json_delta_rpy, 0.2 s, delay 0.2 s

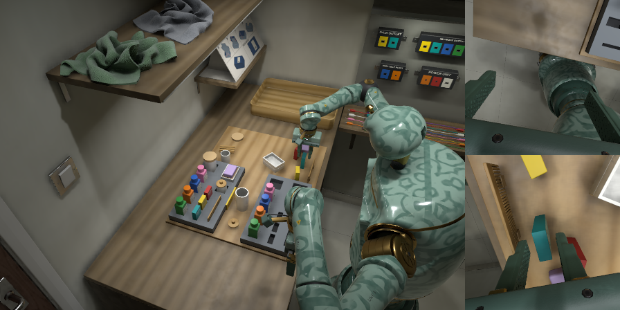R 408 -311 78, 0 -1 -100, 100 5 -1, 33. L 318 266 230, 0 0 -100, 0 -100 0, 110. Base. Camera 267 797 1058, 29 -68 -67, -93 -37 -3

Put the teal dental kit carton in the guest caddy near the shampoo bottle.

{"right": {"position": {"x": 0.4, "y": -0.2, "z": -2.4}}}
